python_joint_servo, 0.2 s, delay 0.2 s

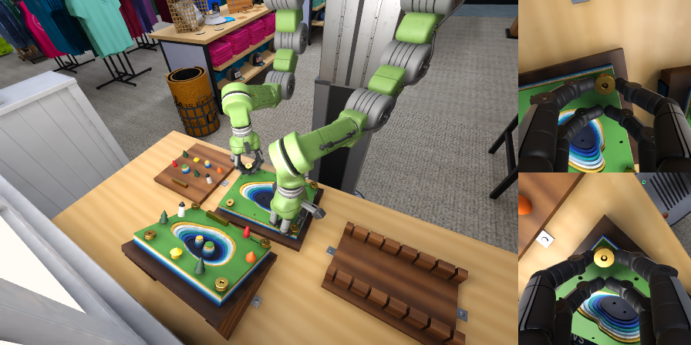R joints -7 -19 51 82 122 148 -11, 443 -148 66, 3 3 -100, -74 67 0, 20, tips 19 -18 147, 18 18 147, -18 7 144, -18 -7 144. L joints -14 15 39 52 133 133 -45, 570 70 66, -1 -4 -100, 99 -17 0, 20, tips 19 18 147, 18 -18 146, -18 -8 143, -18 7 143. Torso joints 760. Base. Camera 873 235 622, -55 -44 -71, -54 83 -10
right.servo_j([-0.117, -0.337, 0.898, 1.437, 2.122, 2.583, -0.190])
right.gripper.move(0.020)
right.move_thumb(0.019, -0.018, 0.147)
right.move_index(0.018, 0.018, 0.147)
right.move_middle(-0.018, 0.007, 0.144)
right.move_ring(-0.018, -0.007, 0.144)
left.servo_j([-0.237, 0.257, 0.676, 0.906, 2.325, 2.320, -0.780])
left.gripper.move(0.020)
left.move_thumb(0.019, 0.018, 0.147)
left.move_index(0.018, -0.018, 0.146)
left.move_middle(-0.018, -0.008, 0.143)
left.move_ring(-0.018, 0.007, 0.143)
torso.move(0.760)
base.move(0.000, 0.000, 0.000)

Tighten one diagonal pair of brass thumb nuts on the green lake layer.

right.servo_j([-0.116, -0.327, 0.884, 1.443, 2.119, 2.586, -0.140])
right.gripper.move(0.005)
right.move_thumb(0.019, -0.015, 0.146)
right.move_index(0.018, 0.013, 0.146)
right.move_middle(-0.018, 0.012, 0.145)
right.move_ring(-0.018, -0.012, 0.145)
left.servo_j([-0.235, 0.216, 0.763, 0.842, 2.322, 2.320, -1.259])
left.gripper.move(0.005)
left.move_thumb(0.019, 0.009, 0.143)
left.move_index(0.018, -0.002, 0.140)
left.move_middle(-0.018, -0.004, 0.142)
left.move_ring(-0.018, 0.004, 0.142)
